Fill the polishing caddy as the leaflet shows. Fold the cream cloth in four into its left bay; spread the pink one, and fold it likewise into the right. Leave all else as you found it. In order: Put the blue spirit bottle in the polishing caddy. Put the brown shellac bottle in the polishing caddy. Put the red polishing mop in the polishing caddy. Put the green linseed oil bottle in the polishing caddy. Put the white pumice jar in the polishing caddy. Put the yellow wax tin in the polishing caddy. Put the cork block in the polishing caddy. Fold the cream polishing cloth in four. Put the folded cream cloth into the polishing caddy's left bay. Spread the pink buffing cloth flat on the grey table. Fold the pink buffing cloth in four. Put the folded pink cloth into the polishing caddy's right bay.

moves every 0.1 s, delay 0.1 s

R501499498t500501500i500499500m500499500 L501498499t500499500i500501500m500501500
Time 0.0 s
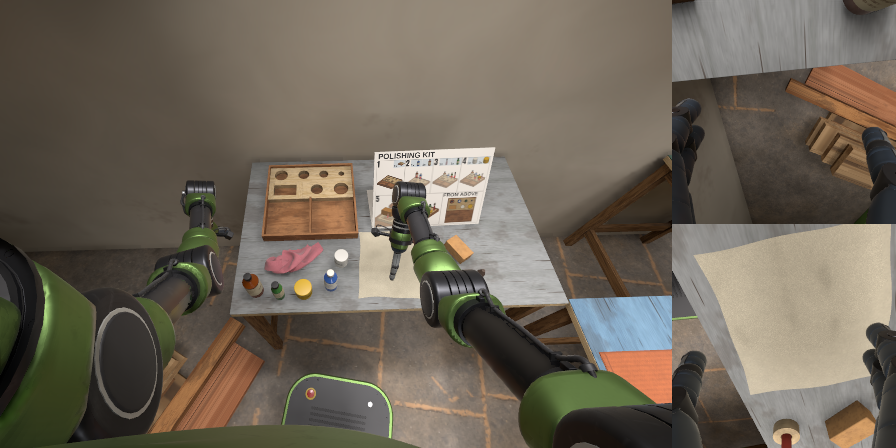C558 R545720354500600500516500599126t500425646i512574647m488574647e552635290 L401726361500600500484500401126t500575645i512426647m488426647e429637302

R500497500506501500500t500509500i500491500m500491500 L500492499504503500500t500491500i500509500m500509500
R499491501516504499500t500512500i500488500m500488500 L500482499510507500500t500488500i500512500m500512500
R499485501524506499500t500511500i500489500m500489500 L499472498515510501500t500489500i500511500m500511500
R500477498527507499500t500510499i500490499m500490499 L500459496520513501500t500489500i500511500m500511500
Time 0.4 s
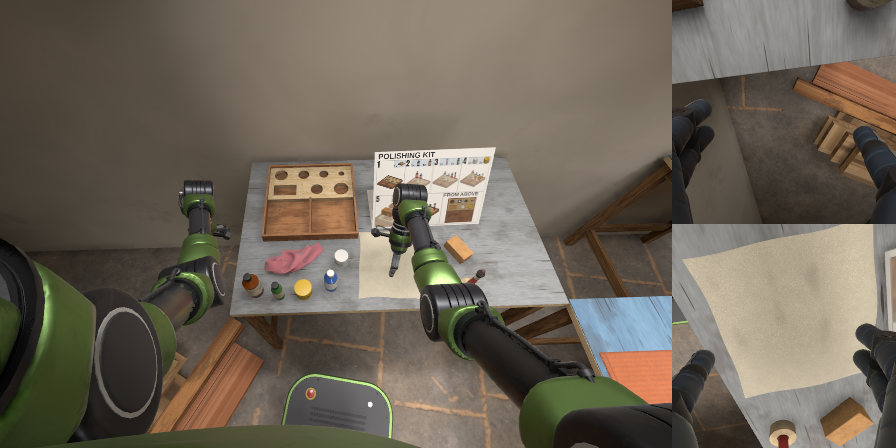C559 R545719355501599510518490598112t500435646i512564647m488564647e553638284 L400723361500600507479507402113t500566646i512436647m488436647e430640297

R500472497527507499500t500511500i500489500m500489500 L501449495523515500500t500489500i500511500m500511500
R502469496527509499500t500511500i500489500m500489500 L504447494525510499500t500489500i500511500m500511500
R507467493526512501500i500496500m500496500 L509452496525498497500t500489500i500510500m500510500
R514467489523516503500t500509500i500493500m500493500 L515463497524485493500t500492500i500506500m500506500
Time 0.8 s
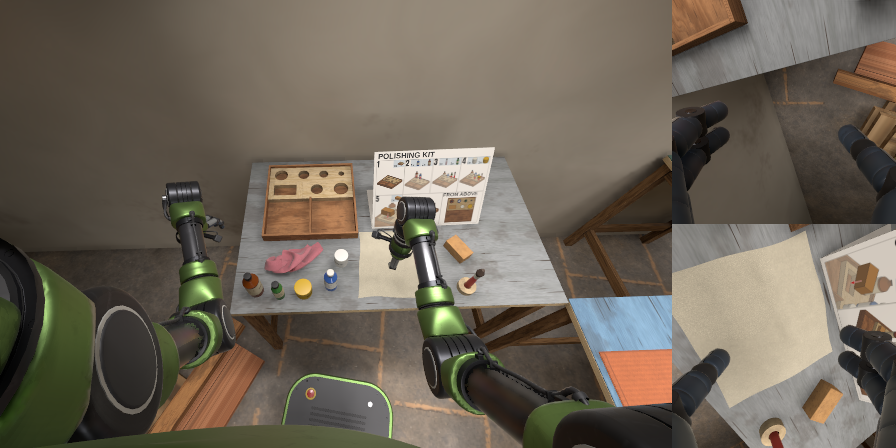C558 R545709356505591541527459587087t500447646i512552647m488552647e553649265 L401706362503594533467533412088t500553646i512448647m488448647e435649280

R522471484518519507500t500502500i500498500m500498500 L518476498521474490500t500499500i500502500m500502500
R530477479512522510500t500503500i500496500m500496500 L521486498518469488500t500494500i500505500m500505500
R537484475506525514500t500512499i500491500m500491500 L521492499515466487500t500481498i500515499m500515499
R541489473502526516500t500501500i500498500m500498500 L521494499513466485500t500495500i500504500m500504500
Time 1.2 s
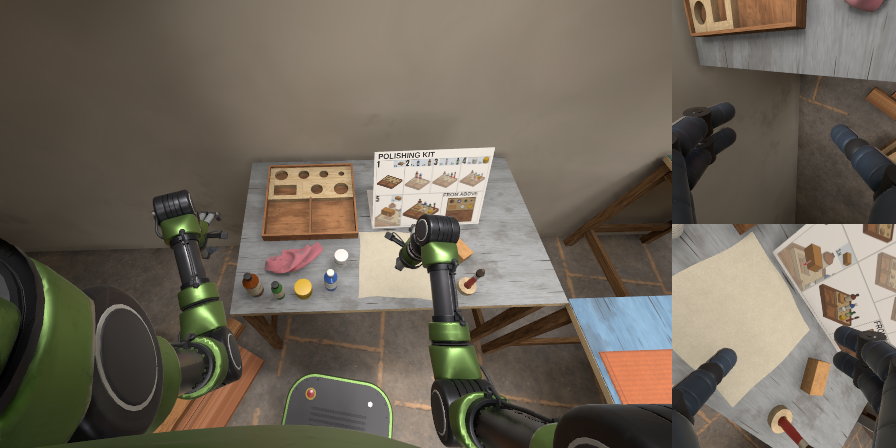C558 R553699351510582557550446568079t500452646i512548647m488548647e555654247 L407698362499583556498556417075t500546646i512454647m488454647e440653267

R542493472500527517500t500510499i500492499m500492499 L520495499511466484500t500505500i500497500m500497500
R542494472499527517500t500495500i500502500m500502500 L520495500509466482500i500493500m500493500
R542494472499527518500 L519495500507466481500
R542494472499527517500i500504500m500504500 L519495500505466479500
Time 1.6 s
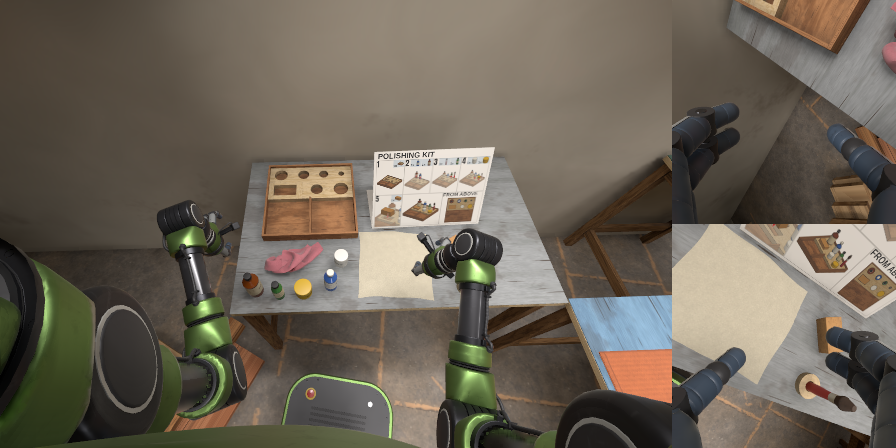C558 R568696342511584554579460546068t500458645i512543647m488543647e556655237 L414696362489576564542562434074t500546646i512455647m488455647e443654259

R542494471499527517500t500497500 L518494500504467478500
R542494472499528516500 L518494500502468477500
R542494472499528516500 L518494501500469476500
R543495473499528516500 L518494501497470475500
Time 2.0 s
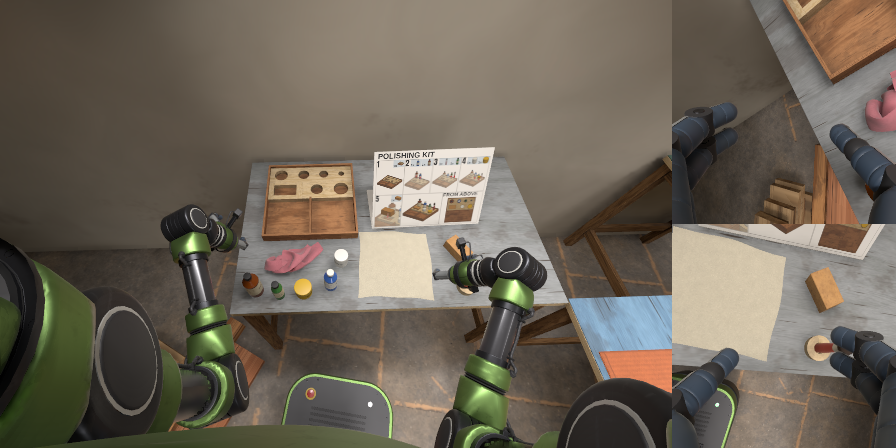C558 R583694332510586549596480517075t500453645i512546647m488546646e554655232 L420694363483578561579548461076t500547646i512454647m488454647e444655255

R542495472499528516500 L517494501496471473500
R542494472500528516500 L516494501494472472500
R541494473500528515500 L515494501493473472500
R540494474500527514500 L515494501493475472500
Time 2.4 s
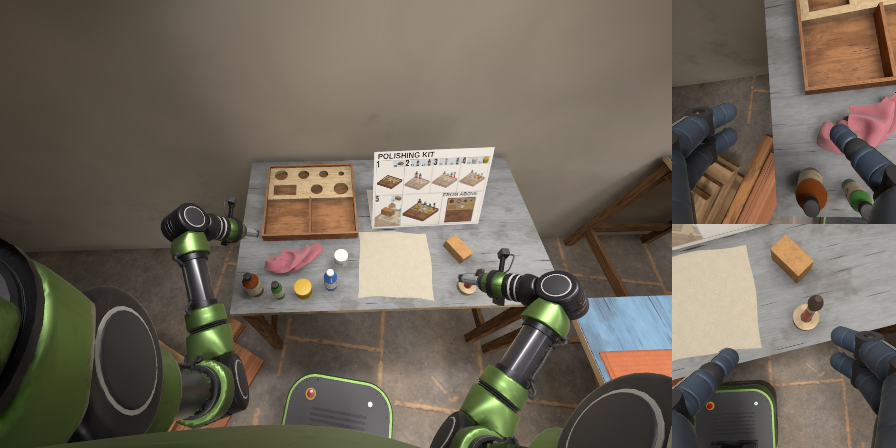C558 R598693322508589545599500483075t500453645i512546646m488546646e553655231 L426692363490585551598517492076t500547646i512454647m488454647e444655256

R537495475500526513500 L514495501493477474500
R532496478499522511500 L511496500494481478500
R525496483499517509500 L508497500496486484500
R517497489499511506500 L504498499498492491500
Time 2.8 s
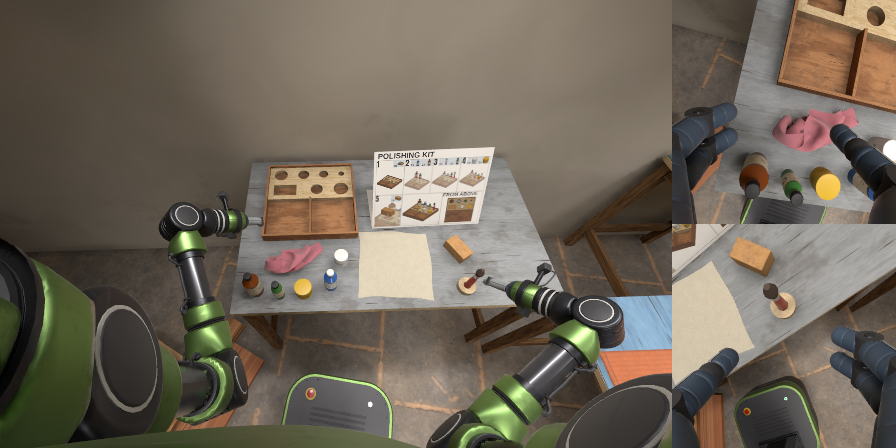C558 R610691314507590543588515455075t500453645i512546646m488546646e553655231 L431691364504590542597487519076t500547646i512454647m488454647e443655257

R509499494500506503500 L502499499
hold
hold
L500500499500500500500
